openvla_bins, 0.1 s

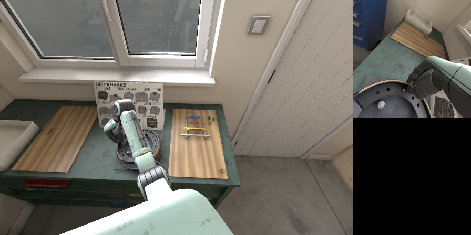R -319 124 853, 15 72 68, -95 -8 30, 0, tips 19 47 149, 30 66 150, 7 66 149, -14 52 67. Base. Head 70 48. Camera 804, 0 -67 -74

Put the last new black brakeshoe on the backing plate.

128 129 129 128 128 128 0 128 128 128 128 128 128 128 128 128 128 128 128 128 128 128 128 128
